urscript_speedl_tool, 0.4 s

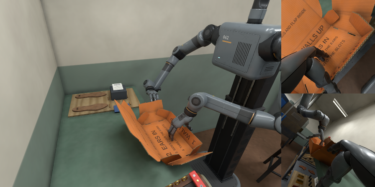R 112 593 894, 8 72 -69, 9 -70 -71, 96, tips 17 -13 122, 29 103 124, 6 107 124, -18 107 121. L 233 601 649, 25 97 3, 96 -25 13, 96, tips 17 13 122, 29 -106 124, 6 -104 125, -18 -107 122. Base. Camera 1495, 1 48 87, 100 -2 0

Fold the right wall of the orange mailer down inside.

speedl(in_tool([-0.005, 0.050, -0.009, 0.17, 0.15, -0.15]), a=5) # right
rq_move(0) # right
set_thumb([0.000, 0.000, 0.000]) # right
set_index([0.002, 0.004, -0.002]) # right
set_middle([0.000, 0.000, 0.000]) # right
set_ring([0.000, 0.000, 0.000]) # right
speedl(in_tool([0.000, 0.000, 0.000, 0.00, 0.00, 0.00]), a=5) # left
rq_move(0) # left
set_thumb([0.000, 0.000, 0.000]) # left
set_index([0.000, 0.000, 0.000]) # left
set_middle([0.000, -0.007, -0.002]) # left
set_ring([0.000, 0.000, 0.000]) # left
set_base([0.000, 0.000, 0.000])
